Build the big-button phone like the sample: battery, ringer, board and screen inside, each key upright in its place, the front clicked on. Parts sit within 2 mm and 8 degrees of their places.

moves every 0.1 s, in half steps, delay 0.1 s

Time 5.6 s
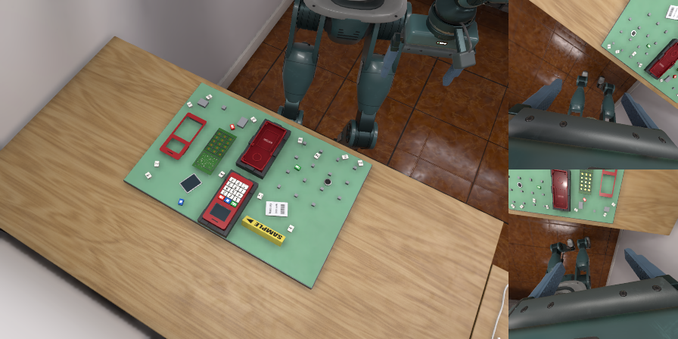C564 R487626413500600499402500517110e448580477 L576647370500600499401500516110e649603381

hold
B504500495
B514502482
B526503466
B538503451
B546503440
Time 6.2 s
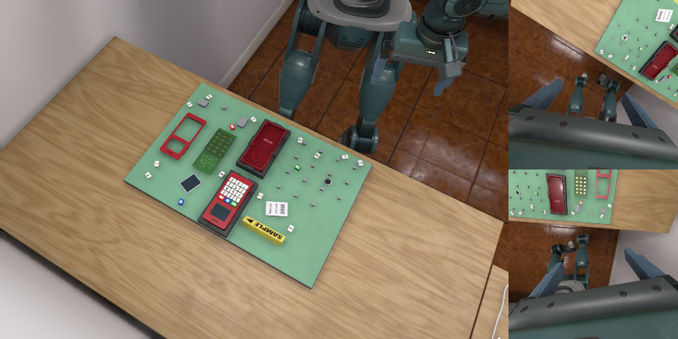C564 R481626411500600499404500527110e447580478 L565646360500600499403500526110e639603364

B550504436
B550504436
B544503442
B536503452
B526502465
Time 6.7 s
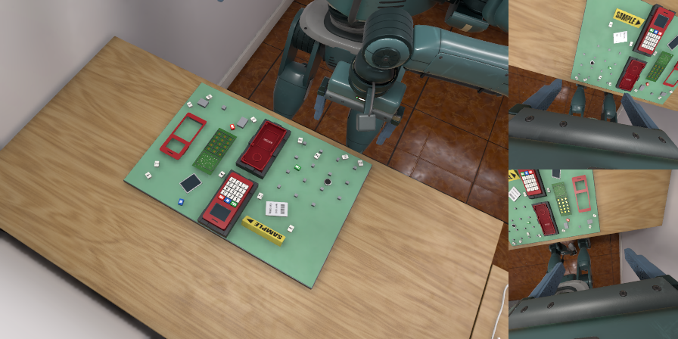C564 R464626407500600499412500548110e448580481 L535647339500600499412501547110e608603326

B513501482
hold
hold
hold
hold
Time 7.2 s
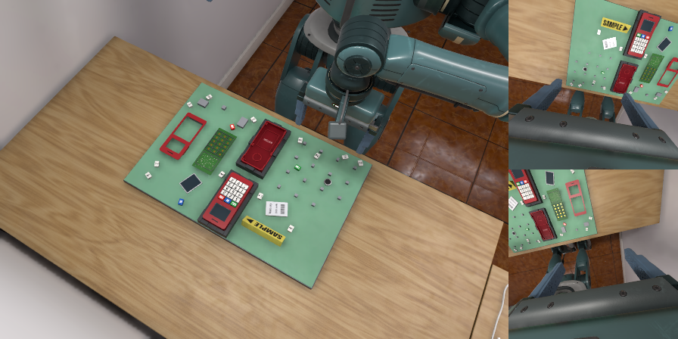C564 R463626408500600499414500551110e448580482 L531646337500600499413500550110e603603322

hold
hold
hold
hold
R497500501500502500500
R494500504498504499500
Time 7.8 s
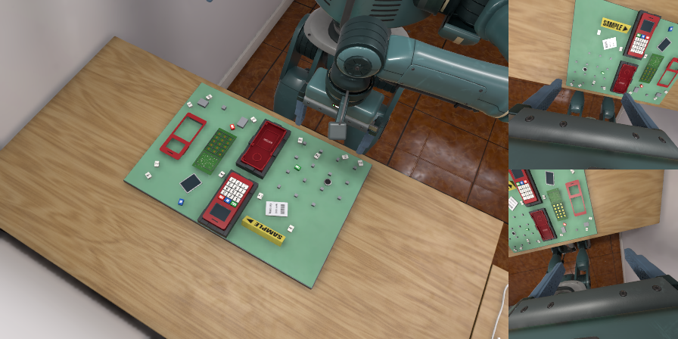C564 R462626408500600499414500551110e448580482 L530647337500600499413500550110e603603322

R490500504496504498500e501508513
R486500507495506496500e502510516
R484500508495510496500e500514520
R478502510495510496500e500518522
R476504512493512495500e498524525
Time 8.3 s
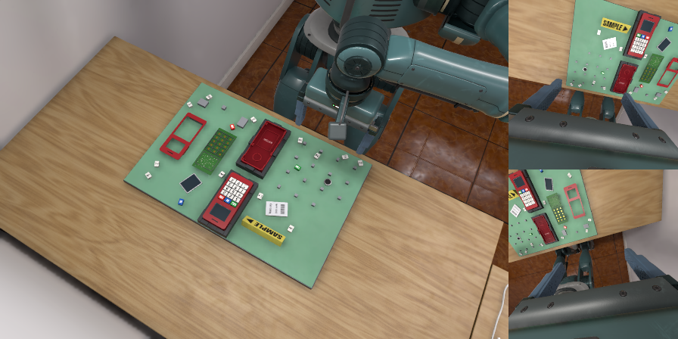C564 R459626410502600495417505556110e448583485 L530647337500600499413500550110e603603322

R476504512492512492500e499526528
R476506512490512492500e499530528
R476510512491514490500e496536526
R476514512491514490500e494540524
R475516507491512490500e493544521
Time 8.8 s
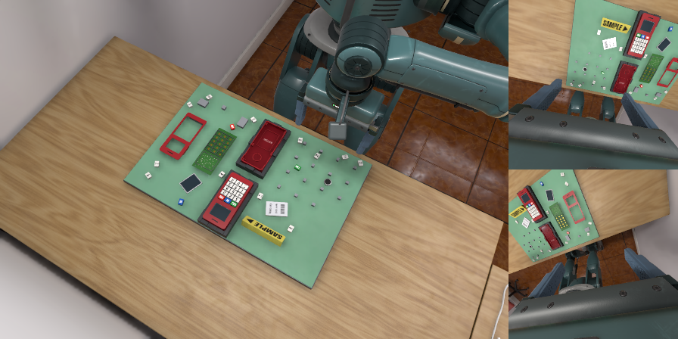C564 R451629413510598485427518566110e447593494 L530647337500600499413500550110e603603322

R479520504490510487500e493546517
R482522501491508485500
R484524496491506485500
R489528491491504485500e487552501
R494530484493502486500e482558492
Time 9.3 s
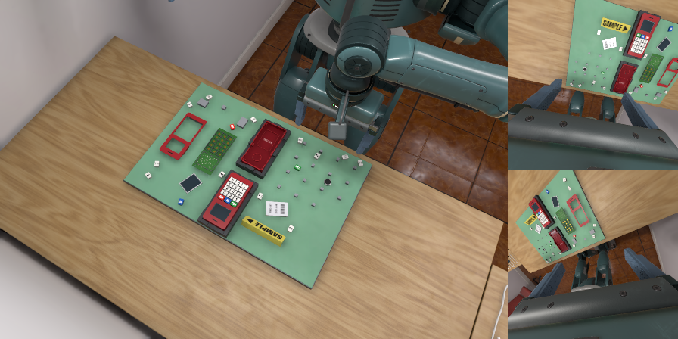C564 R446634413521595476435532569110e444604497 L530647337500600499413500550110e603603322

R498530478495500487500e479552483
R503528473495496487500e479546478
R508526466496494490500e478542469
R511526463497492492500e478536460
R514524460500490494500e477528456 Le499500502
